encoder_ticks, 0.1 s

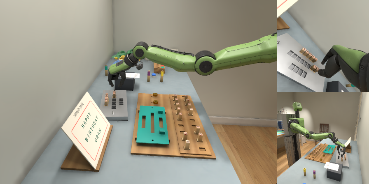R joints 65 11 38 -60 -15, 782 -310 95, 8 -25 -96, 100 4 7, 11, tips 14 29 124, 15 65 126, 6 43 70, -10 40 64. Torso joints 616. Base. Camera 670 597 482, 0 -91 -42, -100 -1 3
2783,2172,2485,1364,1876,11,14,29,124,15,65,126,6,43,70,-10,40,64,616,0,0,2048

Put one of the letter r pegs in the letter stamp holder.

2720,2181,2644,1261,1905,11,15,28,124,15,65,126,6,44,72,-10,40,66,616,0,0,2048
